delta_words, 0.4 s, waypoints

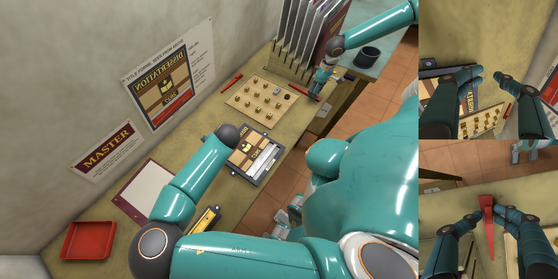R 450 710 666, 4 100 -5, -73 0 -68, 20, tips 0 -19 146, 12 18 147, -12 18 147. L -43 646 352, -23 91 35, -71 -40 58, 17, tips 0 18 145, 12 -16 147, -12 -17 147. Base. Camera 740, -7 85 52, 100 8 0

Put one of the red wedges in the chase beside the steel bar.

R right 0 close 15t500507500i500493500m500494500 L right 0t500500500i500501500m500500500 B500500500
